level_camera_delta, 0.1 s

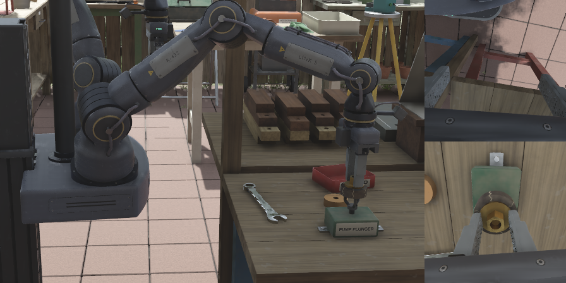R 318 507 1413, 0 100 0, 21 0 -98, 32. L -149 364 1929, 0 100 0, -20 0 98, 110. Base. Camera 629, 1 29 96, 100 -2 0

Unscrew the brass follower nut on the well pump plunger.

R500500500500499500468 L500500500 B500500500
